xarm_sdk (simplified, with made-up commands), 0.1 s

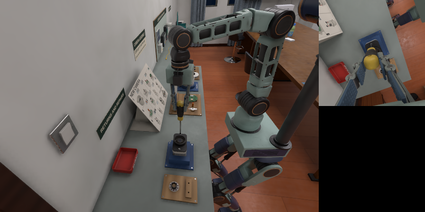R 394 102 298, -1 1 -100, -96 28 1, 31. Base. Camera 438 657 731, 7 -79 -61, -100 -3 -7
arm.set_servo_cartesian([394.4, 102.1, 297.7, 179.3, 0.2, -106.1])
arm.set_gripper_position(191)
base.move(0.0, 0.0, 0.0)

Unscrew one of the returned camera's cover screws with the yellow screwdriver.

arm.set_servo_cartesian([393.4, 102.1, 295.7, 179.3, 0.2, -76.6])
arm.set_gripper_position(0)
base.move(0.0, -0.2, 0.0)
